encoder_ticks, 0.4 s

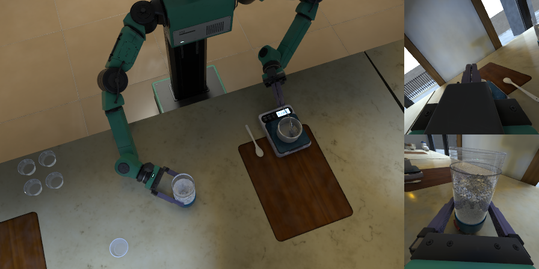R joints 73 49 -118 52 35 49 -129, 653 -250 60, 65 72 -24, 74 -67 0, 74. L joints 58 81 -104 124 -73 -55 112, 484 170 169, 96 -24 12, -17 -88 -45, 2. Torso joints 671. Camera 1028 -317 1363, -40 14 -91, 33 94 0
2875,2601,708,2636,2442,2609,575,74,2706,2968,870,3461,1222,1424,3319,2,671

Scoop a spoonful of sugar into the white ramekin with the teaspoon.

2876,2601,708,2637,2441,2608,576,68,2732,3031,885,3406,977,1513,3432,0,671
